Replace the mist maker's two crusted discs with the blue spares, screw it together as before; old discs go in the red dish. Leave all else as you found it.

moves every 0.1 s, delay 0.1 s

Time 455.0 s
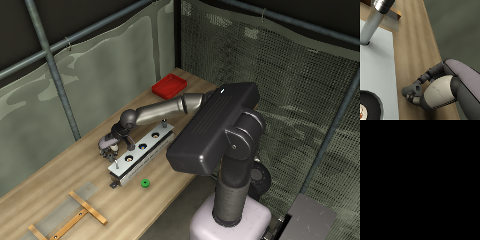C546 R431738437500600500400500491007t513525604i513551605m505538553r492536548e526675440

Rt500499500i500501500
Rt500497500i500503500
Rt500496500i500504500
Rt500494500i500507500m500500502r500499502
Rt500496500m500498503r500499504
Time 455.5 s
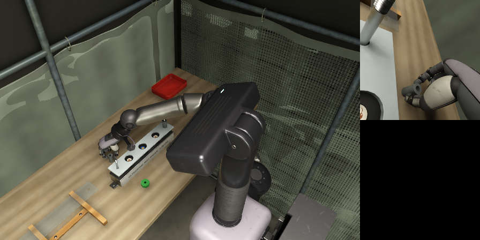C546 R431738437500600500400500491013t513522604i513555605m505538553r492536548e526675440

Rm500500505r500499505
Rm500500505r500499505
Rm500500505r500499504
R500494498m500499504
R500483498
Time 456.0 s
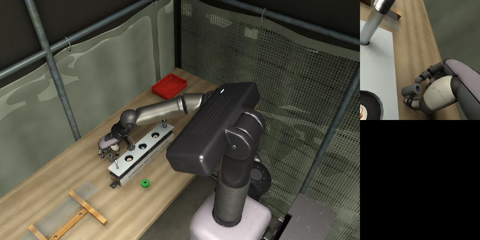C546 R431738437500600500400500491018t513518604i513560605m505537560r492534554e526675440

R505471502500503500500
R517462509500509500500e523484502
R533459517500516500500
R548462525500522500500
R558466530500525500500
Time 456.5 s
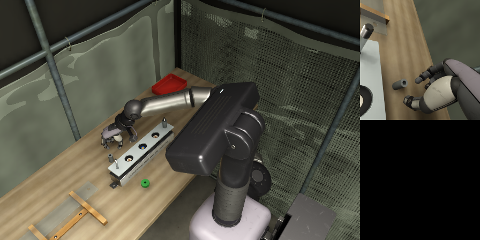C546 R437725441500600500400500502017t513518604i513560605m505536562r492533555e532670440

R563469532500527500500
R564471533500528500500e563501497
R564472534500529500500e560509495
R564474534500528499500e555516494
R563477534500527499500
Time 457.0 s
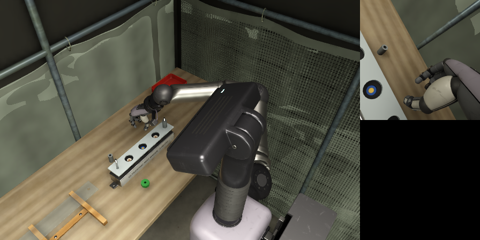C546 R463713455499600500408499540017t513518604i513560605m505536562r492533555e557667439

R555486529500523499500
R542501522500517499500
R527515514500510499500
R514525507
R505527503
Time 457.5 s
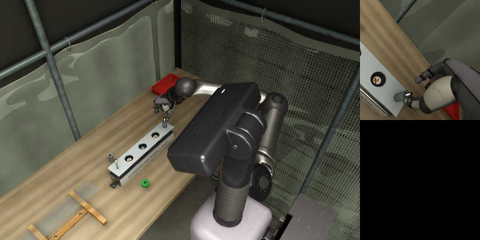C546 R482711464500600500422500563017t513518604i513560605m505536562r492533555e574675436

R501523500
R500516499
hold
hold
hold
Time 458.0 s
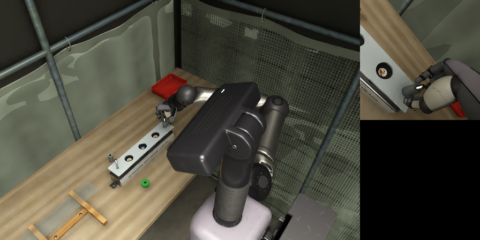C546 R483719465500600500422500563017t513518604i513560605m505536562r492533555e575678436

hold
hold
hold
R499499500
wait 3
Rt500503500i500496500
Rt500505500i500495500
Rt500505500i500495500
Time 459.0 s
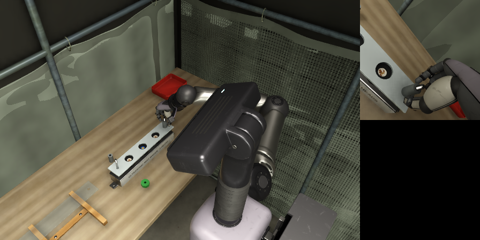C546 R483719465500600500422500563017t513519604i513559606m505536562r492533555e575678436

Rt500504500i500495500
Rt500504500i500494500
Rt500504500i500494500
Rt500504500i500499500
Rt500503499i501495498
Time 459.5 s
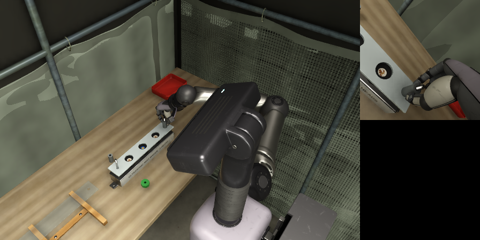C546 R483719465500600500422500563007t513525605i513553606m505536562r492533555e575678436

Rt500507498i501491497m500500498r500501498
Rt500508498i501489497m500500497r500500497
Rt500508498
R500491499m500500497r500500498
R500481499r500500498
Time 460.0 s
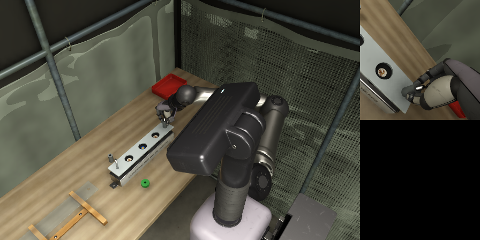C546 R483719465500600500422500563006t513525605i513551606m505536559r492534552e575678436

R500470499m500500497r500500498
R500465499
R497466500500501500500m500500497r500500498
R493470502500503500500
R481487507500510500500
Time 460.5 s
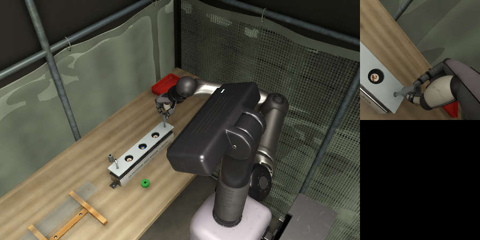C546 R483709465500600500423500563006t513525605i513551606m506536556r492534550e574675436

R468507513500518500500m500501498r500501498
R458530518500525500500
R454546520501530500500e439483508
R459557517501532500500e437492507
R467562513501532501500t501509497r500501500e439503506
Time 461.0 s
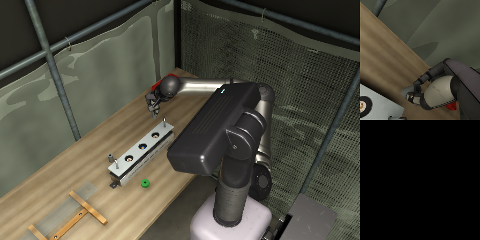C546 R471713471501600499441501581007t513525605i513551606m506537553r492535547e559666438

R479557508501526501500
R488547504501518501500
R495533501
R499522499
R500512499
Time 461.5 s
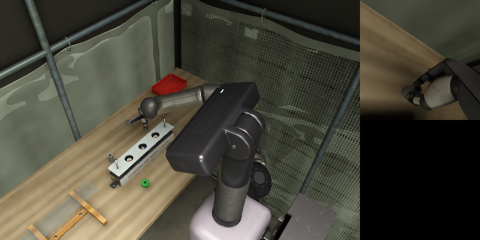C546 R462734475500600500471500596006t513525604i513551606m506538553r492536547e541667440

hold
hold
hold
hold
hold
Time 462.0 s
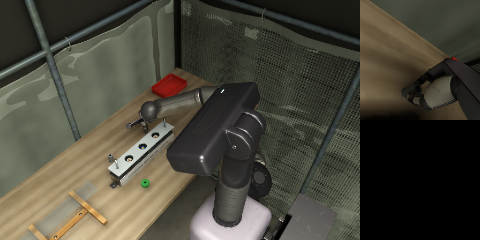C546 R462737475500600500471500596006t513525604i513551606m506538553r492536547e540668440

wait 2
R501500499t500504499i501495498
Rt500501500i500499500
Rt500499500i500501500
Rt500498500i499503500
Rt500496500i499504500
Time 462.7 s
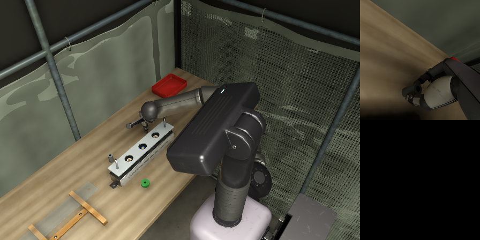C546 R462738475500600500471500596009t513524604i513552606m506538553r492536547e540668441

Rt500493500i500509500m500500502r500499502
Rt500495500i500507500r500499504
Rt500498500m500499506r500498505
Rm500500505r500499505
Rm500500505r500500504
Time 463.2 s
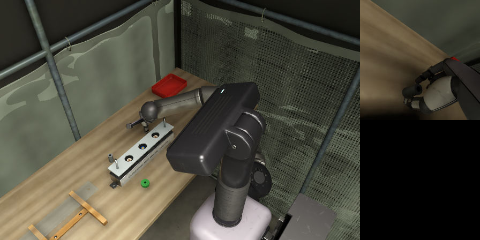C546 R462738475500600500471500596018t513518604i513561606m506537557r492534552e540668441

R499494498m500500504r500500503
R499484498m500500502
R500473495500497500500m500500502
R501463489500491500500
R501460476500484500500e523491498
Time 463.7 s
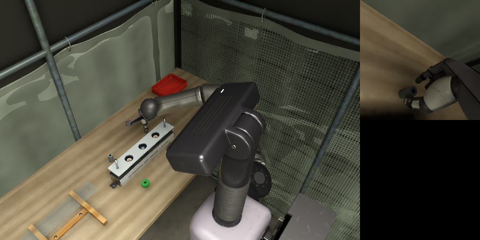C546 R462733475500600500470500595018t513519604i513561606m506537562r492534555e541667440

R502464459500476500500
R502473444500471500500
R503484434500468500500
R503492434500470500500
R502497443500474500500
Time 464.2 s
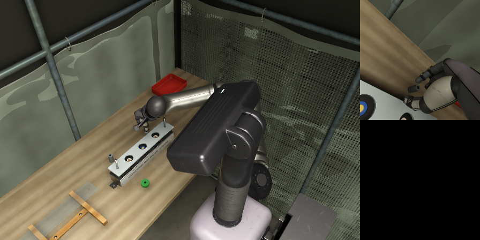C546 R462721456500600500438500579018t513519604i513561606m506537562r492534555e551664439

R502500456500481499500
R501501470
R500501481499495500500
R500500490499498500500
hold
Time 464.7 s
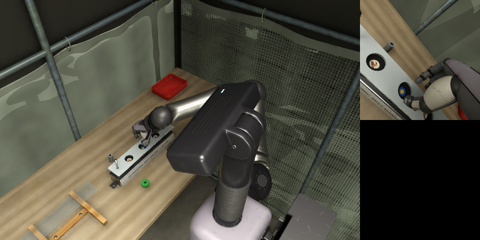C546 R463721441500600500423500564018t513519604i513561606m506537562r492534555e555663438

hold
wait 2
Rt500497501i500503501m499500503
Rt500489501i501512501m499503517
Rt500479500i503521500m498520535
Rt500475499i506523498m498540539
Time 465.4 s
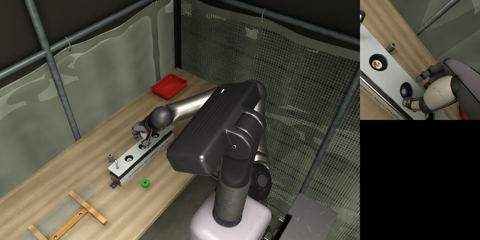C546 R463721440500600500423500563028t512513605i513568607m505537573r492534555e555663438

Rt500480498i505517497m500543525
Ri505508498m502536508
Rm502520500
hold
hold
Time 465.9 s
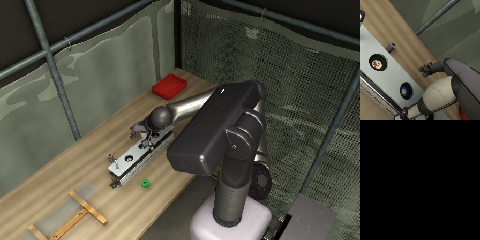C546 R463721440500600500423500563081t512489603i520588605m505588605r492534555e555663438

hold
R499506499t500510501i500495500m500493500
R499513499m500489500
R499516499i500496500m500495500
R499514499i500500499m500495500e498507503
Ri500502498
